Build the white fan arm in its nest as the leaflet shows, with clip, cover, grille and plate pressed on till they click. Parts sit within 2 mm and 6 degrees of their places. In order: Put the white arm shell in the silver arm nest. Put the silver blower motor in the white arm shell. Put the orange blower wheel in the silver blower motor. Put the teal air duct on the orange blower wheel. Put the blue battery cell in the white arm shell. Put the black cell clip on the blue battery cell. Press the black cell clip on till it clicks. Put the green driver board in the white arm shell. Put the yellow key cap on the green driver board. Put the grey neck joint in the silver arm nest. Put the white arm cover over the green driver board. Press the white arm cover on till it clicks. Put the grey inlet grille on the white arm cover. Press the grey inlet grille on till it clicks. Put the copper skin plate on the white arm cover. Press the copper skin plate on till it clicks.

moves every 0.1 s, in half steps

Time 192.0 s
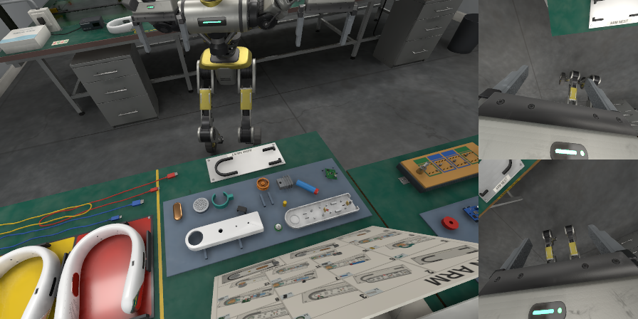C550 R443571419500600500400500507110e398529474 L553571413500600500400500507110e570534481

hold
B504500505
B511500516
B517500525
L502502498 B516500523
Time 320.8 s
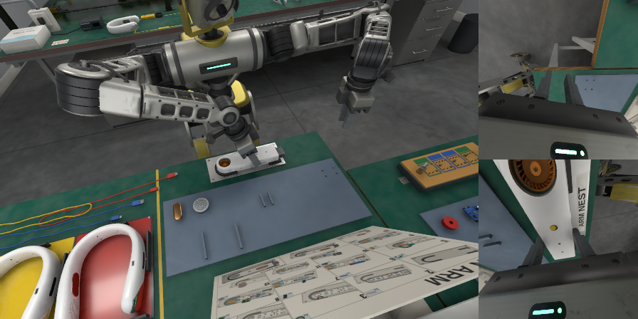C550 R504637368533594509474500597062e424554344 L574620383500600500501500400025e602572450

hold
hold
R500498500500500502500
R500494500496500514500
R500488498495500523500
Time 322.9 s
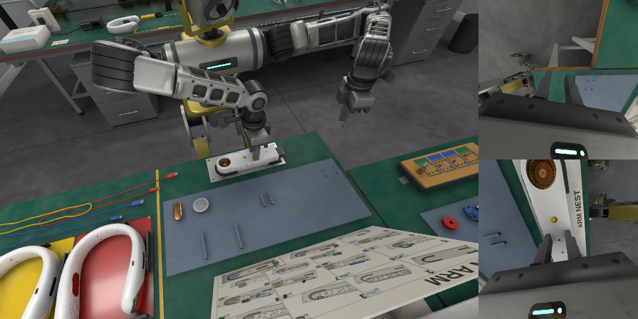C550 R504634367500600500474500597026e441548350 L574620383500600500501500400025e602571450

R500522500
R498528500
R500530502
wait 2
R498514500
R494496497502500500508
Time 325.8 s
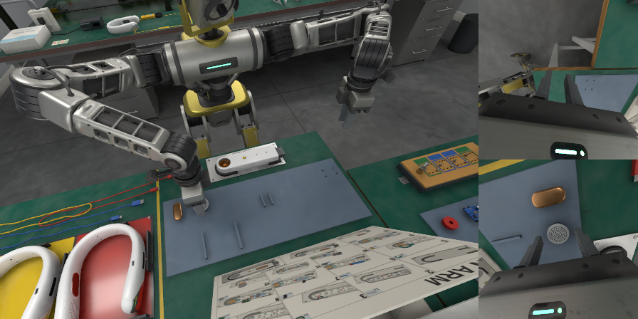C550 R464637327499600500474499597057e400556347 L574620383500600500501500400025e602571450

R502518498
R500510500
hold
R500500500
R500500500500500498493
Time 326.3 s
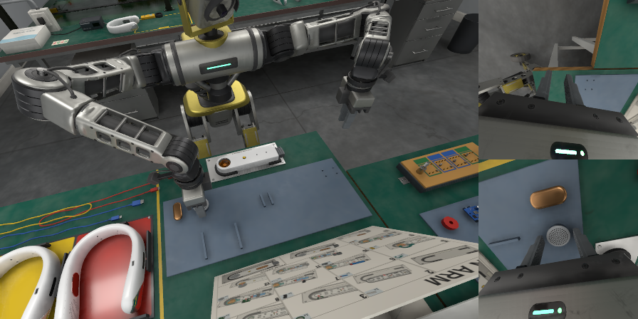C550 R464639327500600500474500597050e400557346 L575620383500600500501500400025e602572450

hold
R500500500500500500493
hold
R500500500500500500493
hold
hold
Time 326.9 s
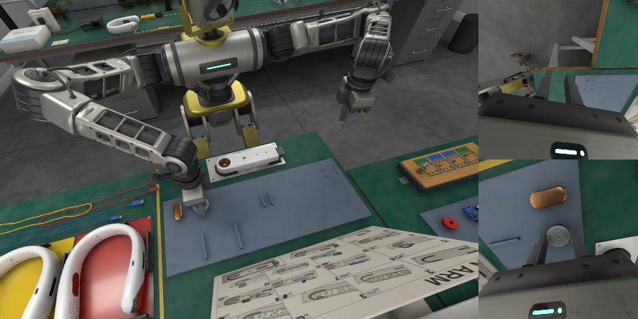C550 R464639327500600500474500597044e400557346 L575620383500600500501500400025e602572450

hold
R500484500
R501466504
R511456522
R522456545
R533468569
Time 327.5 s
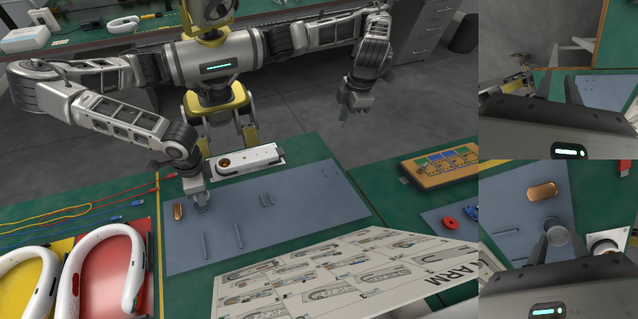C550 R466631332500600500474500597044e400553348 L574620383500600500501500400025e602572450

R539486584e534470505
R541498584
R536502576
R525508552
R516512529500500500500
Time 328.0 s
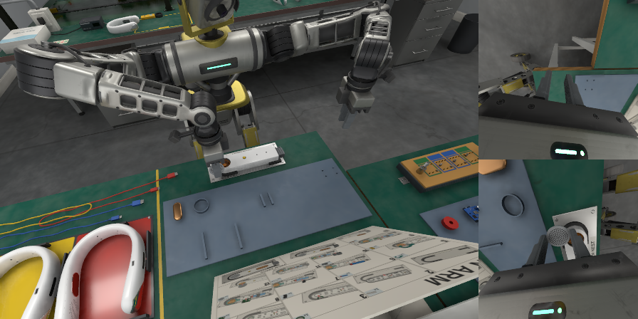C550 R476629352500600500474500597044e409547349 L575620383500600500501500400025e602572450

R506510513
R501504504
hold
hold
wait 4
R505500509
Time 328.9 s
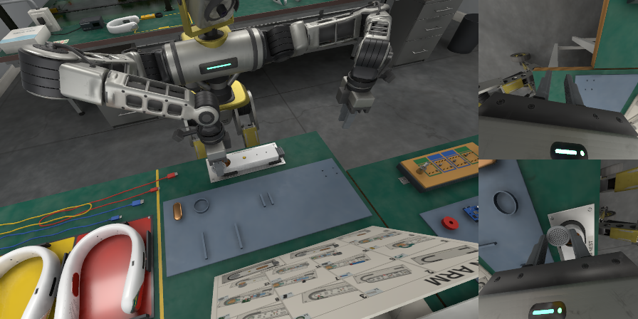C550 R476631353500600500474500597044e411547348 L575620383500600500501500400025e602572450

R510500517
R513502526
R514504530
R513506526
R508506517
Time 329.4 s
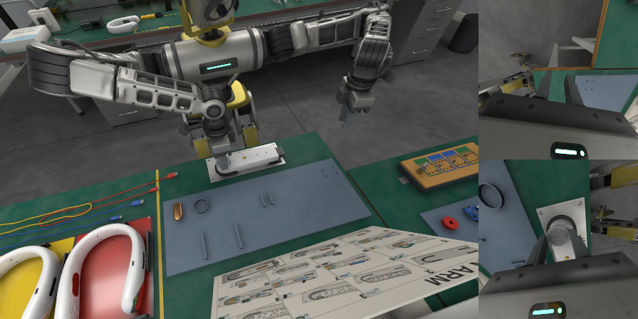C550 R480632360500600500474500597044e415546348 L575620383500600500501500400025e602572450

R503504508
R502502502
R502504500
R500506500
R500506500
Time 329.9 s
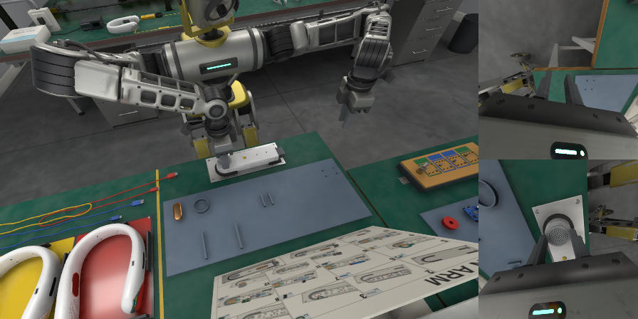C550 R480633361500600500474500597044e416546348 L575620383500600500501500400025e602572450

R500506500
R500506500
R500504500
hold
hold
R500502500500500500490
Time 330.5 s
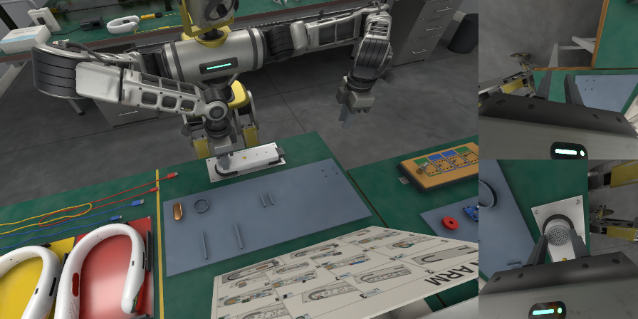C550 R480634361500600500474500597044e417547348 L575620383500600500501500400025e602572450

R500500500500500500510
R500500500500500500508
hold
hold
hold
R500494500
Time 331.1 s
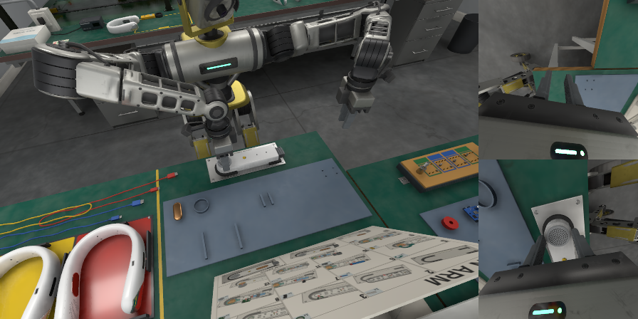C550 R480634361500600500474500597051e417547348 L575620383500600500501500400025e602572450

R500488500
hold
hold
R500500500
R500500500500500500471
hold
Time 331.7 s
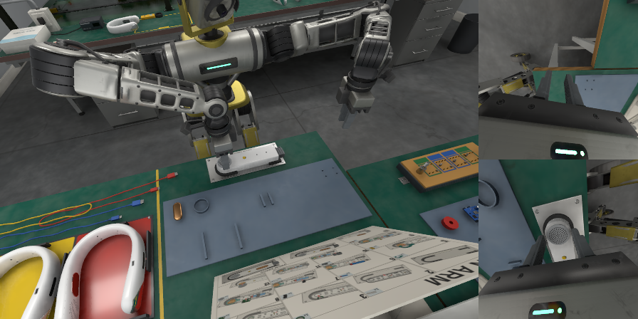C550 R480632361500600500474500597051e416546348 L575620383500600500501500400025e602572450

hold
hold
R500504500
R500508500
R500514500
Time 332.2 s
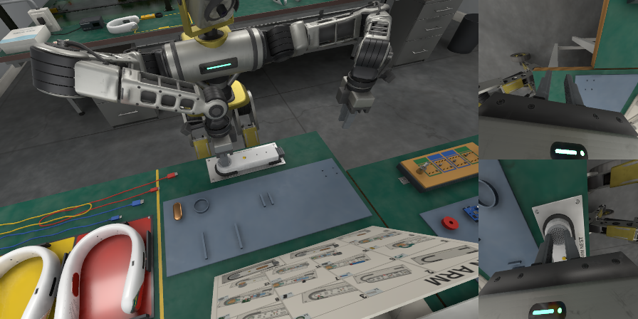C550 R480633361500600500474500597022e416546348 L575620383500600500501500400025e602572450

R498516500
R498522500
R498530500
R498532500
R498532500
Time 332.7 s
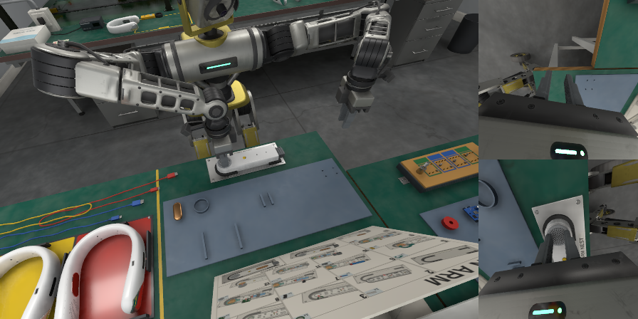C550 R480633361500600499474501597022e417547348 L574620384500600500501500400025e602572450

Re513508496
hold
hold
R498516500
R495500495502506500505
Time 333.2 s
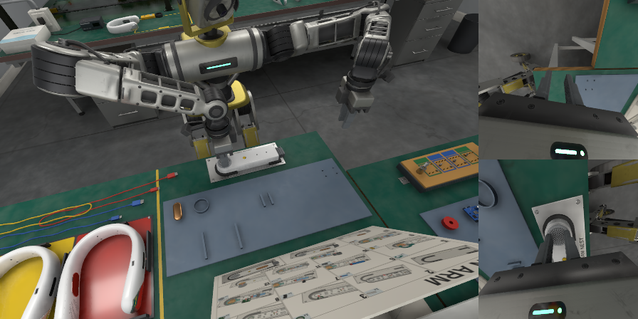C550 R480633361500600500474500597022e417546348 L574620384500600500501500400025e602572450

R477486475500530500500
R458478452500556500506
R446480436500576500500e437488518
R439492429500584500506e441492518
R437498427500588500500e440508514
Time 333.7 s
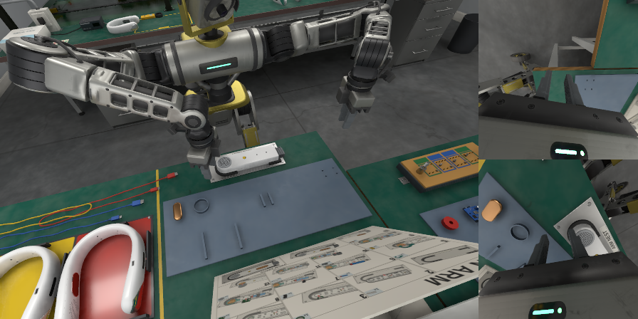C550 R469630348500600500527500596039e403545351 L575620383500600500501500400025e602571450

R437500427500588500505e436530507
R437500427500588502500e439542504
R437502427500586502506e447540505
R441506431498582502500e455542504
R448512440498572502500e465538503
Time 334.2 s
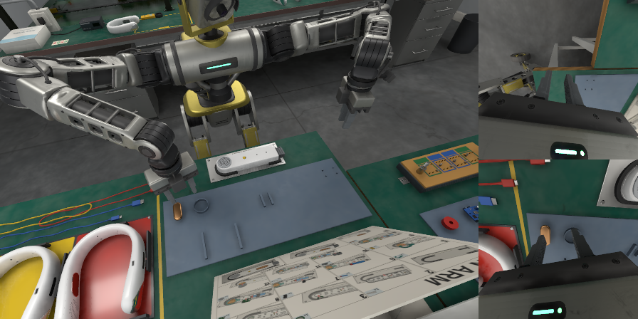C550 R452630328500600500589500546050e388555353 L575620383500600500501500400025e602572450

R467520463500546500500e484524500
R486526484500518500500
R498518498
R502506500
hold
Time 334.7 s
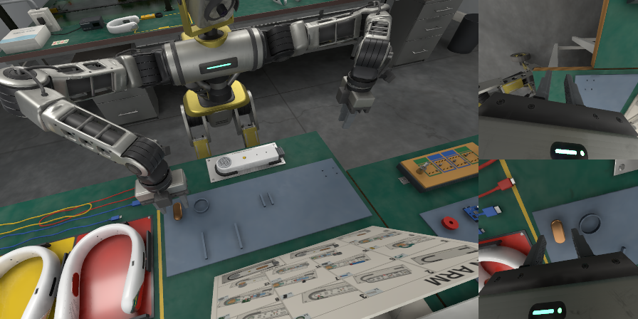C550 R448634323500600500597500526050e385558353 L575620383500600500501500400025e602572450

R500500500500500500500
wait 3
R500510500500500500493
R500520498
R500522500500502500493
R500518500
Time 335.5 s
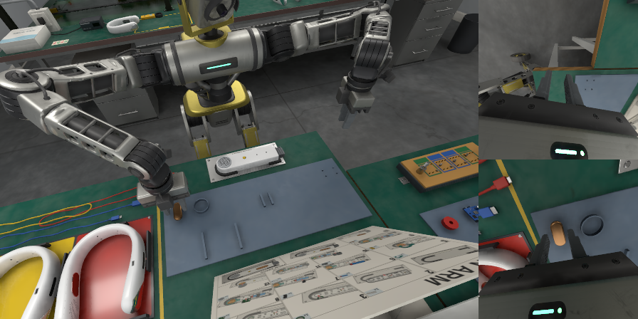C550 R448638323500600500597500525036e386560352 L575620383500600500501500400025e602572450

R500512500
hold
hold
R500500500500500500493
hold
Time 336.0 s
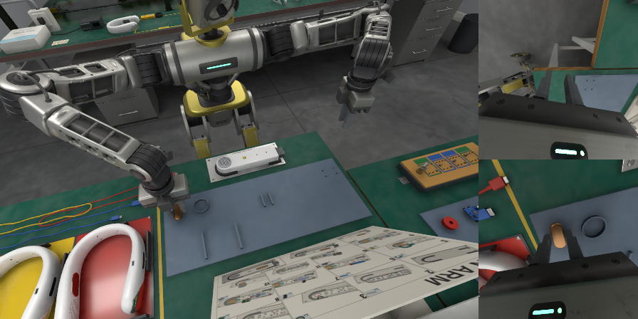C550 R448639323500600500597500525029e386560351 L575620383500600500501500400025e602572450

R500500500500500500493
hold
R500500500500498500493
hold
R500500500500500500500
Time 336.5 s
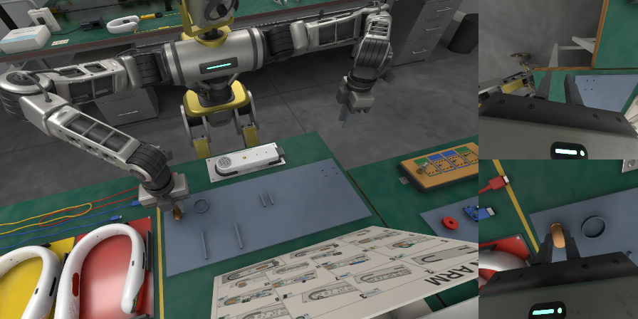C550 R448639323500600500597500526023e386560351 L575620383500600500501500400025e602572450

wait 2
R500482500
R504464503500498500500
R524456517500480500500
R548456535500460500500
R568470550500444500500
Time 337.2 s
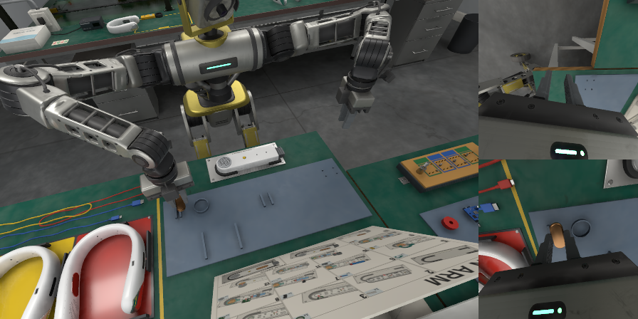C550 R453630326500600500592500540023e388557352 L574620383500600500501500400025e602572450

R579488557500434500500e557480480
R585498560500428500500
R584500562500428500500
R584502562502428500500
R584500562502428500500
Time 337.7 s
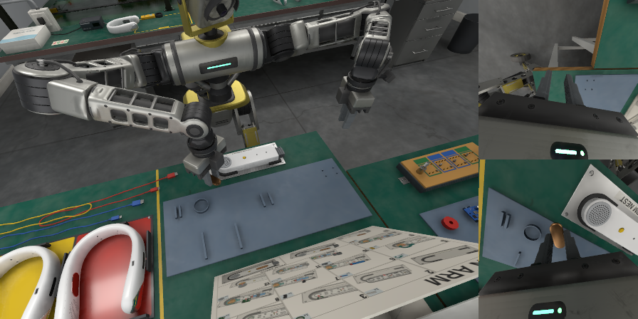C550 R475629343499600500548501588023e406554346 L574620383500600500501500400025e602571450

R584500562500430498500
R585500560500430498500e586498494
R581502558500432498500
R571502552500440500500
R549508537500458500500
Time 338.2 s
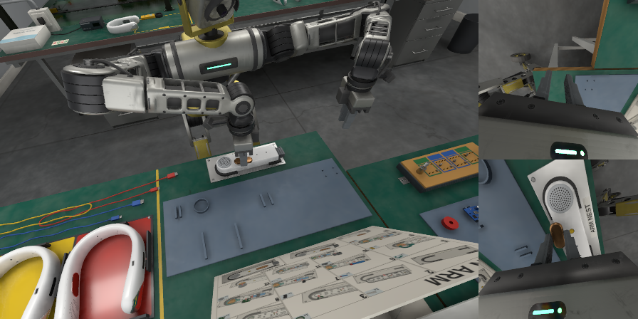C550 R497629359499600500485500599023e430554344 L575620383500600500501500400025e602572450

R529512520502476498500
R513508508500488498500
hold
R500500500500500500500
hold
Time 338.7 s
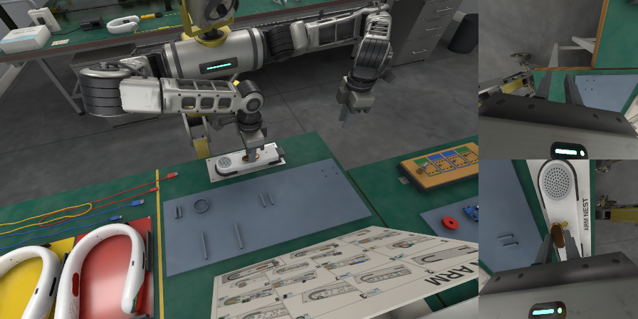C550 R501631362500600500474500596023e434556344 L575620383500600500501500400025e602572450

hold
hold
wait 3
R511500508
R522502517
R531502524
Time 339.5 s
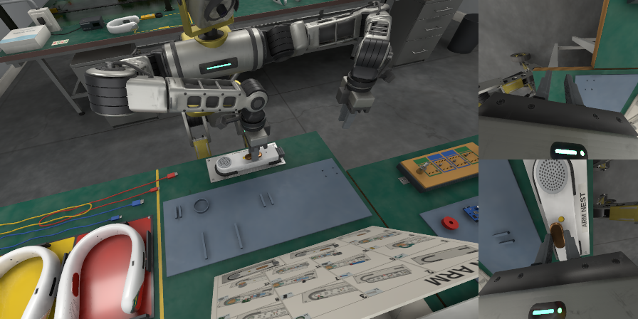C550 R504631365500600500474500597023e437556345 L575620383500600500501500400025e602572450

R535502525
R529506522
R522508515
R511504508
R504502503
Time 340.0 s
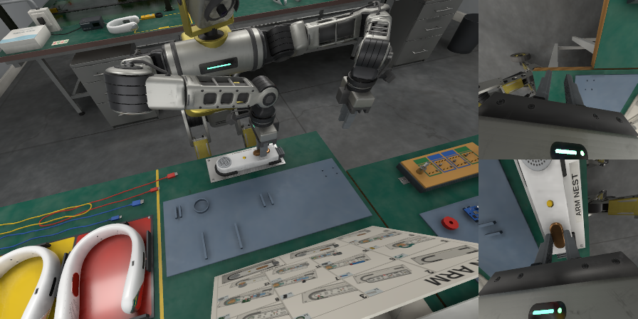C550 R510632369500600500474500597023e444557347 L575620383500600500501500400025e602572450

R500502500
R500506500
R500506500
R500506500
R498506500
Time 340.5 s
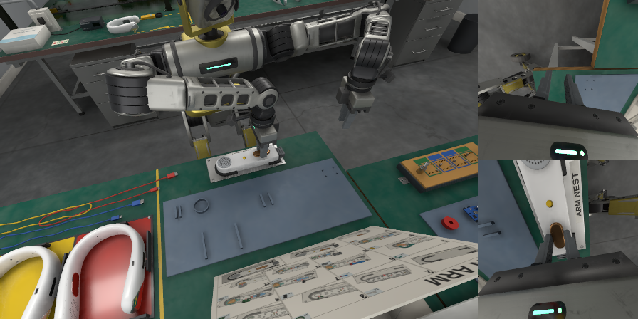C550 R510634369500600500474500597023e445558346 L575620383500600500501500400025e602572450

R498506500
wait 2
R500502498500500500490
R500500498500500500510
R500500500500500500508
hold
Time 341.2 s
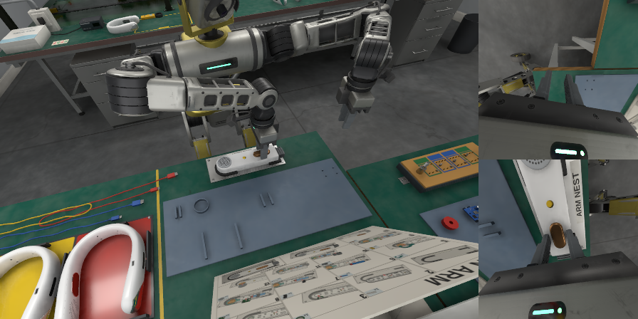C550 R510634369500600500474500597031e444558346 L575620383500600500501500400025e602572450

hold
hold
R500494500
R500488500
R500490498
hold
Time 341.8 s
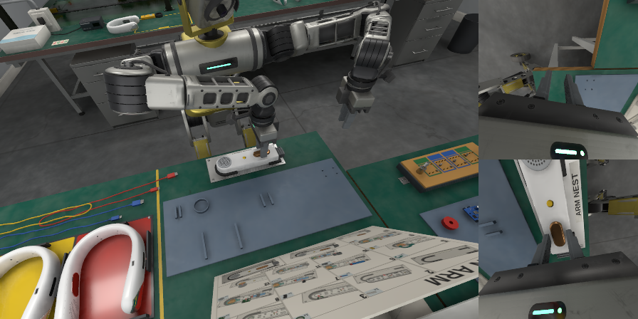C550 R510632369500600500474500597031e444557346 L575620383500600500501500400025e602572450

hold
R500500502500500500479
hold
R500500500
hold
hold
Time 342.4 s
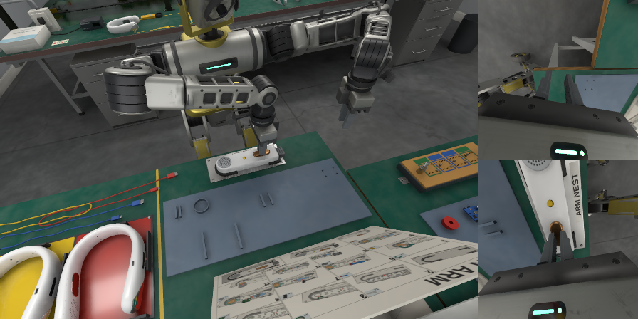C550 R510632369500600500474500597009e444557347 L575620383500600500501500400025e602572450

R500506500
R500512500
R500516500
R500520500
R500526500
